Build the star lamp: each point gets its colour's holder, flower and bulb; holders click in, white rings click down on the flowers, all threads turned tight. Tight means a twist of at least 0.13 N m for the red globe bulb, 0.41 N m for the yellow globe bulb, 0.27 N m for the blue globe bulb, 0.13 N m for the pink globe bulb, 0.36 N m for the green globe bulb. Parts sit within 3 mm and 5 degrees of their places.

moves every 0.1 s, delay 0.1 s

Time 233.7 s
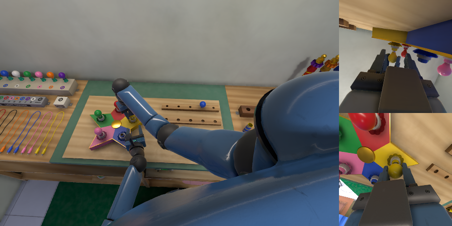C557 R446690366500600500592500540038e501638308 L451695349474531592404500473054e448660219

R499502500500556500500
R499502500501556500500
R500501500501556500500
R500501500500556500500
R500501500500555500500
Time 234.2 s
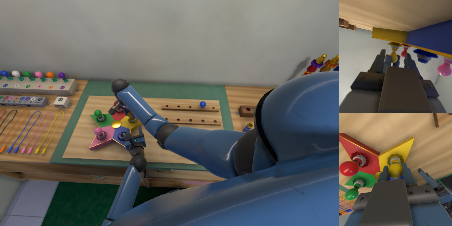C557 R446690366500600500579500439038e501638308 L451695349474531592404500473054e448660219

R500501500501555500500
R500501500500556500500
R500501501500556500500
R500501500500555500500
R500501500500555500500
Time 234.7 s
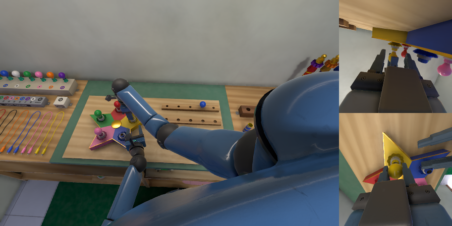C557 R446690366500600500485500401038e501638308 L451695349474531592404500473054e448660219

R500501500500552499500
R500500500500532499500
R500500500500511500500
hold
hold
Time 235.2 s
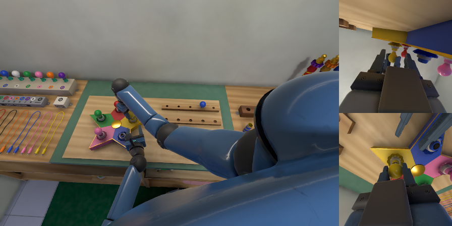C557 R446691366500600500439500420038e500638308 L451695349474531592404500473054e448660219

R500500500500500500510
hold
hold
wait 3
R500501500500496500500
R500499500500476500500
